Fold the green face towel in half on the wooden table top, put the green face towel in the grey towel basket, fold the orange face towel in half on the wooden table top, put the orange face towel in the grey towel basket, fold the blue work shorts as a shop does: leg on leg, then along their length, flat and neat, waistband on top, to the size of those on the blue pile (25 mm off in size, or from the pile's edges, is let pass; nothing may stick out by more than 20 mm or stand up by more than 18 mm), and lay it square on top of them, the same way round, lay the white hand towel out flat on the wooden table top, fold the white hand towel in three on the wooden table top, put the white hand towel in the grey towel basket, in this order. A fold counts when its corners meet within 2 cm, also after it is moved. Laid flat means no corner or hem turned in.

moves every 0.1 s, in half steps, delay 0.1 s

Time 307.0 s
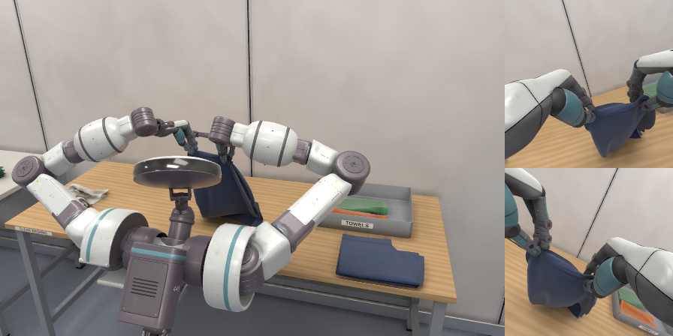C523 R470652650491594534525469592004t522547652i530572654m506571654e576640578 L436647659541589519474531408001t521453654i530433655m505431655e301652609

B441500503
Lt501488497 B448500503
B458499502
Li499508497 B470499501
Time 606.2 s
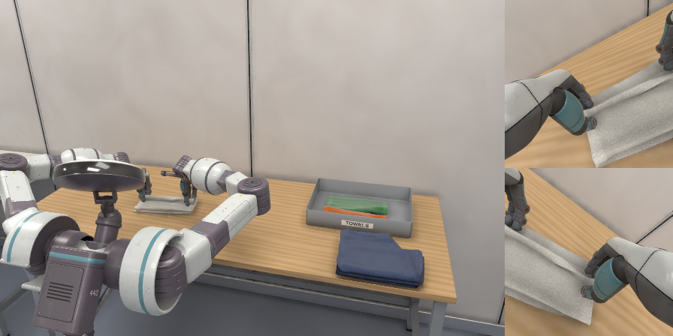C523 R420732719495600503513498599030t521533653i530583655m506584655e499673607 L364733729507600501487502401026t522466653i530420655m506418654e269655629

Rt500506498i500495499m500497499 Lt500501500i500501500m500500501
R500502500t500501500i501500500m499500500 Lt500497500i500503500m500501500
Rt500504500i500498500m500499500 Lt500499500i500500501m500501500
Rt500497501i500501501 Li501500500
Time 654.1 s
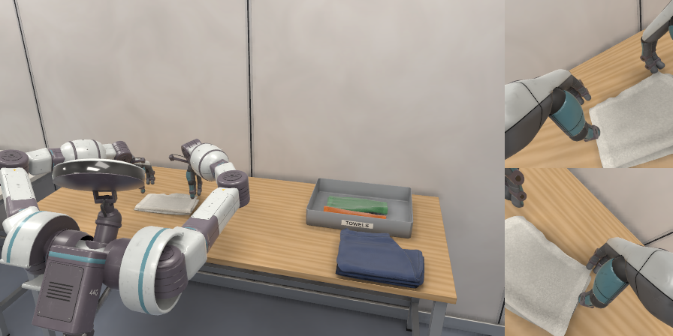C523 R425728728498597474506526596062t521517653i530599655m506599655e481670615 L366721734508600502480504402068t521486653i530398654m505398654e272652630

R502504497
R504508495
R506512495
R506510495
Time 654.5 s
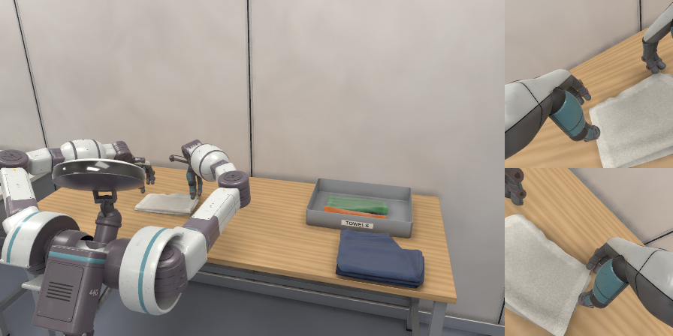C523 R426729727498597474506526596062t521517653i530599655m506599655e482670615 L366722734508600502480504402068t521486653i530398654m505397654e272652630

R505508496
R501508498
R501508498
R501508498
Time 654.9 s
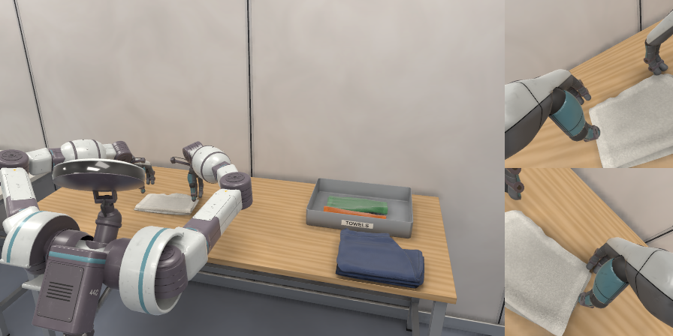C523 R427731727498597474506526596062t521517653i530599655m506599655e483671615 L366722734508600502480504402068t521486653i530398654m505397654e272652630

R503508500
R503508500
R504506498
R507502498
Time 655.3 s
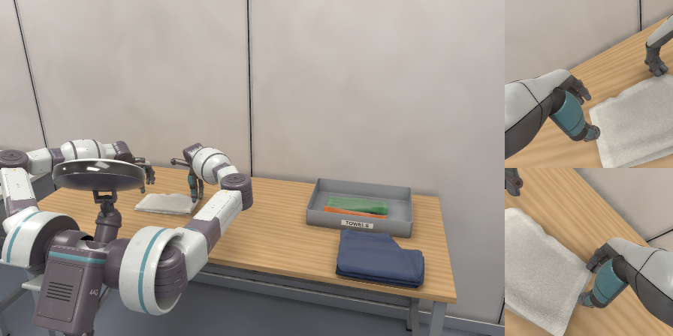C523 R427732726498597474506526596062t521517653i530599655m506599655e483672614 L366722734508600502480504402068t521486653i530398654m505397654e272652630

R510502497
R510502497 L500500500
R508502496i500501500
R508502496
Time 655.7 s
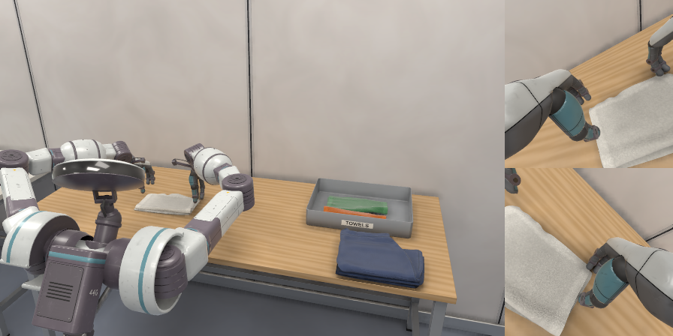C523 R429733726498597474506526596062t521517653i530599655m506599655e485673614 L366722734508600502480504402068t521486653i530398654m505397654e272652630

R510502497
R508500499
R504494501
R502484501500502500500i499502500m500501500
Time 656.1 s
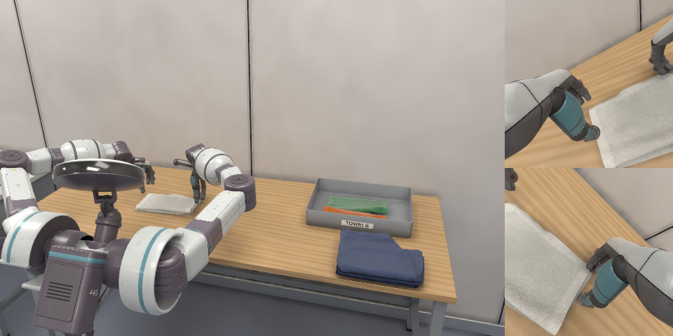C523 R430733725498597474506526596062t521516653i530599655m506599655e487673613 L366721734508600502480504402068t521486653i530398654m505397654e272652630

R496478499506504499500
R491474496510504500500t501499500i500501500
R488474493512504501500m500501500
R488474493513506502500t500498500i501501500m500502500
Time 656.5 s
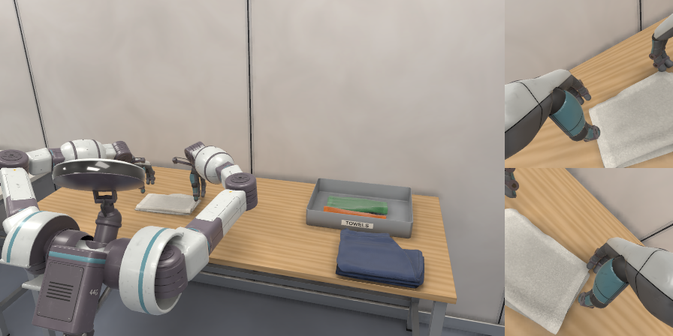C523 R429729725498597478508522597064t521516653i529601655m505600655e488671612 L366722734508600502480504402068t521486653i530398654m505397654e272652630

R485476494514506501500i500501500e521482488
R485476494514504501500e520482490
R486476492513504502500t500499500i500501500e516482492
R488476493512506501500t500499500
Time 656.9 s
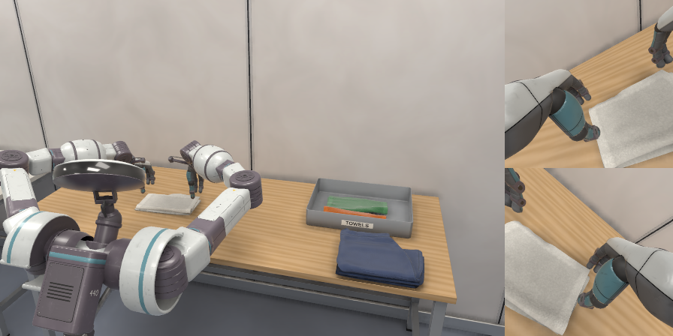C523 R426724724497599488511512599067t521515653i530601655m505602655e493667610 L366722734508600502480504402068t521486653i530398654m505397654e272653630

R491484496507504500500
hold
hold
hold
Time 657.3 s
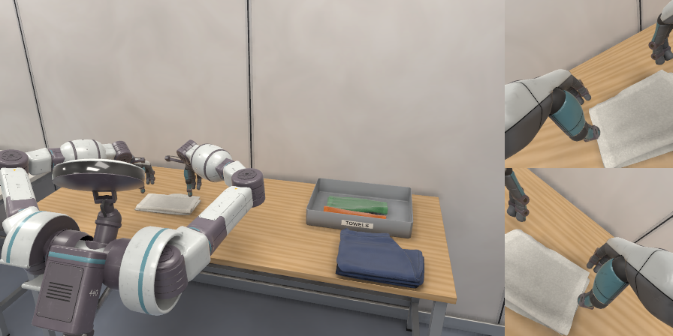C523 R425720723496600494514507599068t521514653i530602655m505602655e494665609 L366721734508600502480504402068t521486653i530398654m505397654e272652630

R497500490504500501500 L500500493502500501500
R491500481507500500500 L500500483504500501500
R488502472511502498500 L499502474508500499500e476508485
R486504468514502498500e529496484 L498504472510502497500e469514485
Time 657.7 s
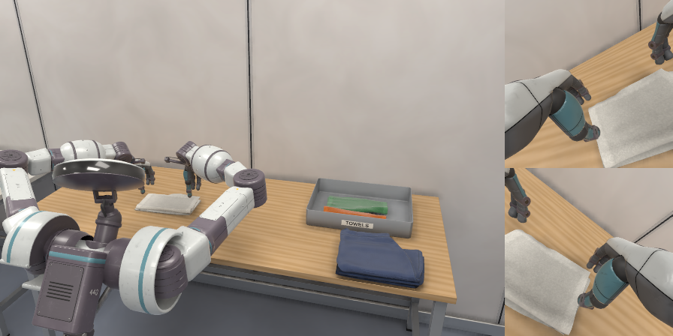C523 R424721722496600496514504599068t521514653i530602655m505602655e497666608 L366722733508600504479505402068t521486653i530398654m505397654e271652629

R486508465516504499500 L498510472510502497500
R487504471516504499500 L502508474510500497500
R490514470516502499500 L499514474508500499500
R492514477517502497500 L499514482510502497500
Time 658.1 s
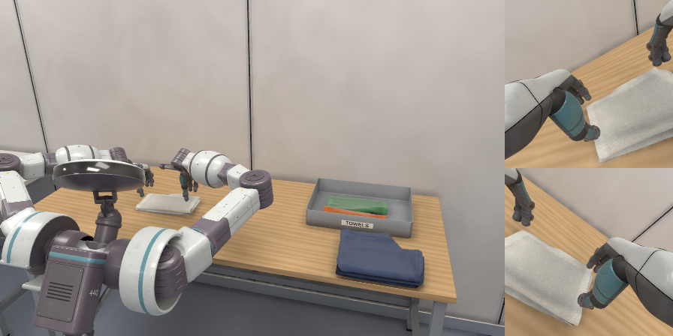C523 R421722716497600507516493598068t521514653i530602655m505602655e502665604 L366723727509599511479513403068t521486653i530398654m505397654e265654626

R493516482517502497500 L498516486510502497500
R494516488514504498500 L498518489508500499500
R496518492510502500500e509506494 L500520493506500499500
R498520496 L501522496
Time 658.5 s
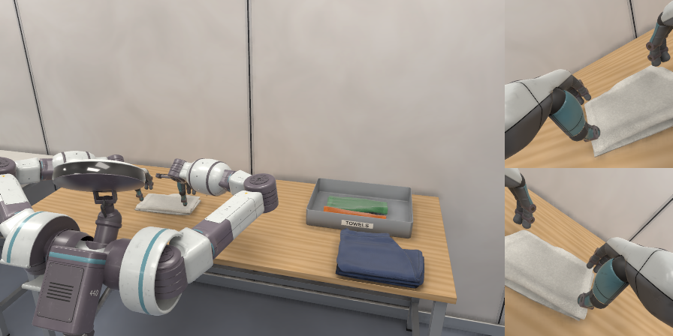C523 R420725712499598519518481597068t521514653i530602655m505602655e506668602 L366726724511598518479520404068t521486653i530398654m505397654e261657623

R501522498 L498522499
R498522499 L500522500
R498518499 L500520500
R500512500 L500514500
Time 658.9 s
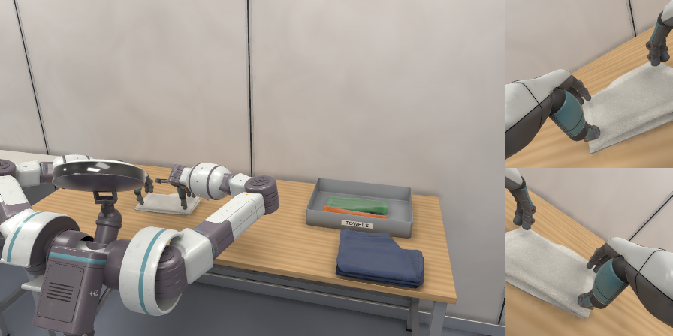C523 R420729712499598521518479596068t521514653i530602655m505602655e506670602 L366731724511598518478521405068t521486653i530398654m505397654e261659624

hold
L500502500
hold
hold
R500502497 L498500499
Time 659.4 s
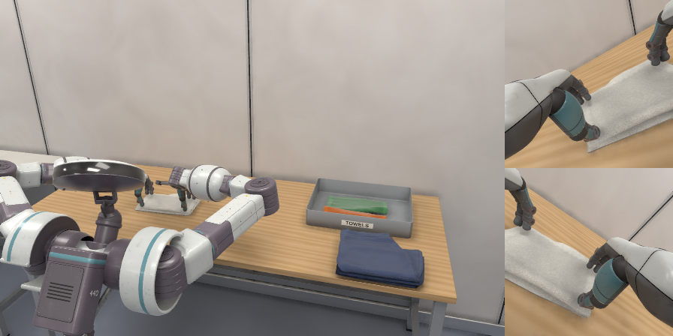C523 R420730712499598521518479596068t521514653i530602655m505602655e506671602 L366732724511598518478520405068t521486653i530398654m505397654e261660624

R499502494 L498500496
R498500493 L499500494
R498498493 L499500494
R499500494 L499500494
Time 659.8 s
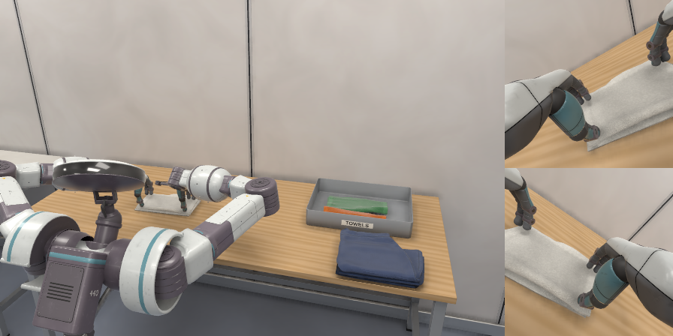C523 R419730711498598521518479596068t521514653i530602655m505602655e507671602 L366732723511598518478520405068t521486653i530398654m505397654e261660623

R499502494t500499500 L499500494
R499502494 L499500494
R499500494 L499500494
R500500493 L499500494
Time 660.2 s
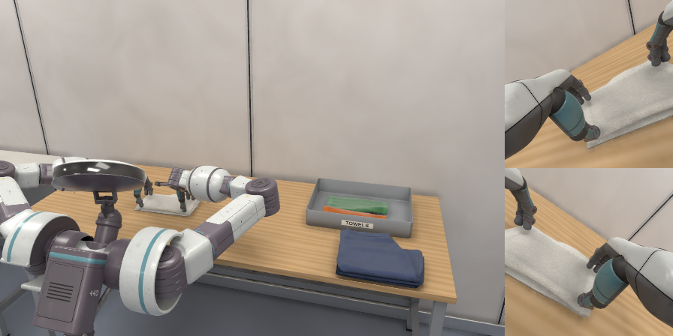C523 R419731710499598521518479596068t521514653i530602655m505602655e507671602 L366732722511598518478520405068t521486653i530398654m505397654e260660623

R498500493 L498500496
R498500496
hold
L500500500
hold
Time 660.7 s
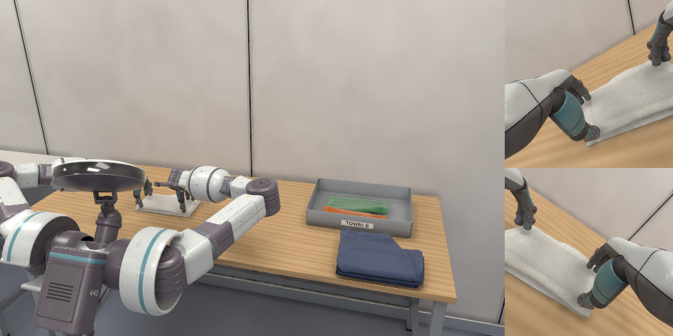C523 R419731709499598521518479596068t521514653i530602655m505602655e507671601 L365732721511598518478520405068t521486653i530398654m505397654e260660622

Rt500498500
R500492500 L500492500
R502486501e497484500 L500484500
R502482501e497484500 L500480500
R500482503t500501500 L500480503
R505488511494500501500 L502486511497500500500
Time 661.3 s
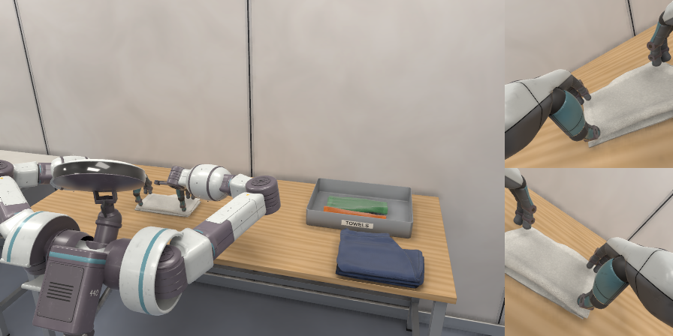C523 R419728709499598521518479596069t521513653i530602655m505602655e507669601 L365730721511598518478521405068t521486653i530398654m505397654e259658622

R508492523487498501500 L503490520494502501500
R509496529484498501500 L503494522493502502500
R507498528484498501500 L502494524493500502500
R508498526484498501500e477490515 L503492522492500501500
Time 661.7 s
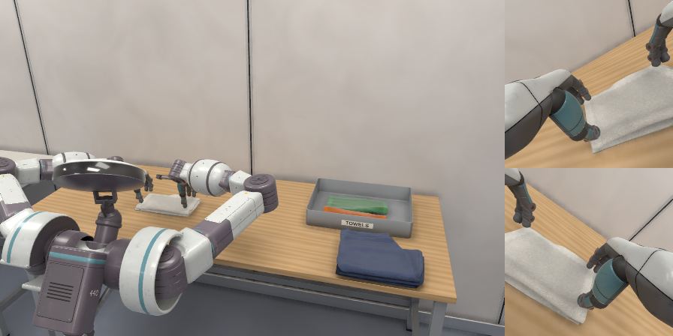C523 R420726712498599514517487598068t521513653i530602655m505602655e505668603 L366727724510598515477517404068t521486653i530398654m505397654e262656624

R510496527484498501500e474486516 L503490522492500501500
R509496529484498501500 L502490524493500502500e519498514
R509496529484498501500 L502490524493502502500e519500514
R509498529484498501500 L502494524492502501500e519494511
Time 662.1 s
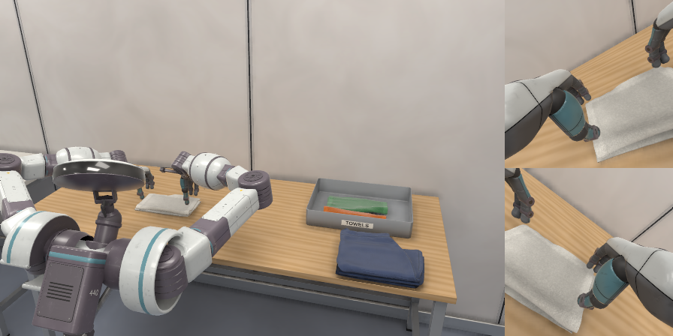C523 R422726717497600502516498599068t521513653i530602655m505602655e500666606 L366725729509599510477512403068t521486653i530398654m505397654e266654627

R509496529484498501500 L502492524493500500500e524492515
R510496527484498501500 L503492522493500502500
R508498526484496501500 L503492522493500502500
R507504525484496501500 L502494514
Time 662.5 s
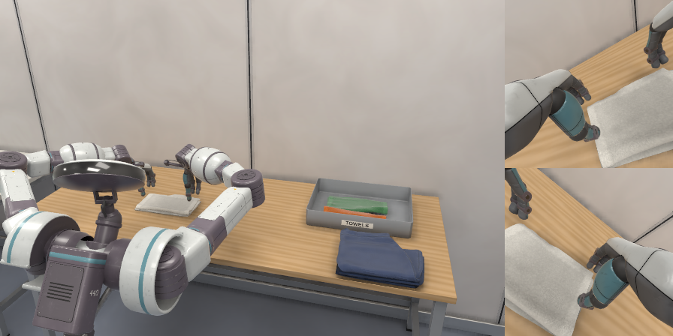C523 R424725723497599490514510598068t521513653i530602655m505602655e493666610 L367724733508600504476506403068t521486653i530398654m505397654e271653629

R506510522486498499500
R506514519484498498500
R505514516486498499500 L498500499
R502516511490498500500
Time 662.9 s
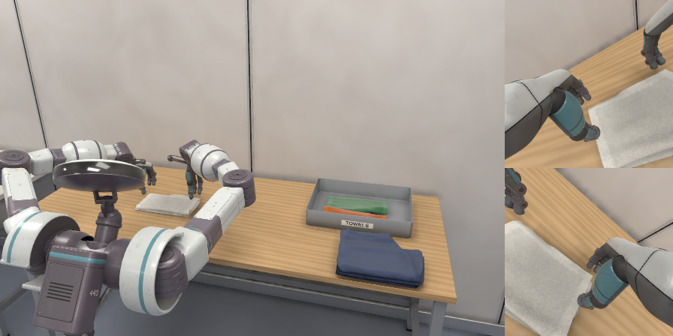C523 R425727727497598478512522597068t521513653i530602655m505602655e484668614 L367723735507600502476504403068t521486653i530398654m505397654e273653631

R502518504
R501520498
R502518497
R501512498
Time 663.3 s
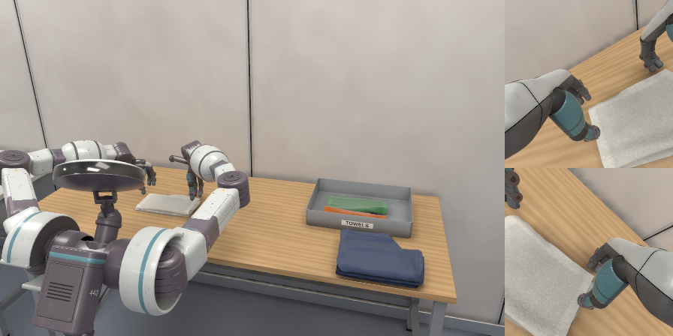C523 R426731728497596474511527596068t521513653i530602655m505602655e481671616 L367724735508600502476504403068t521486653i530398654m505397654e273653631

Re501494498
hold
hold
R498502496
